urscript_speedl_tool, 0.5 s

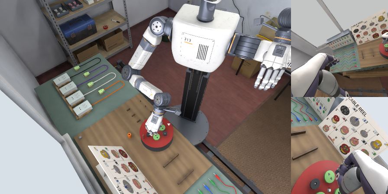R -8 1028 483, 0 100 0, -51 0 -86, 0, tips 23 45 81, 17 50 125, 6 43 75, -10 40 66, -23 39 61. L 422 609 522, 0 100 0, 46 0 89, 96, tips 15 12 123, 21 -106 124, 4 -106 125, -13 -107 122, -28 -104 102. Base. Camera 1177, -5 81 58, 100 7 0

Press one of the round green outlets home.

speedl(in_tool([-0.009, -0.007, 0.079, 0.00, 0.00, 0.00]), a=5) # right
rq_move(255) # right
set_thumb([-0.003, -0.002, -0.003]) # right
set_index([0.001, -0.003, 0.000]) # right
set_middle([0.000, 0.000, 0.000]) # right
set_ring([0.000, 0.000, 0.000]) # right
set_little([0.000, 0.000, 0.000]) # right
speedl(in_tool([0.000, 0.000, 0.000, 0.00, 0.00, 0.00]), a=5) # left
rq_move(0) # left
set_thumb([0.000, 0.000, 0.000]) # left
set_index([0.000, 0.000, 0.000]) # left
set_middle([0.000, 0.000, 0.000]) # left
set_ring([0.000, 0.000, 0.000]) # left
set_little([0.000, 0.000, 0.000]) # left
set_base([0.000, 0.000, 0.000])
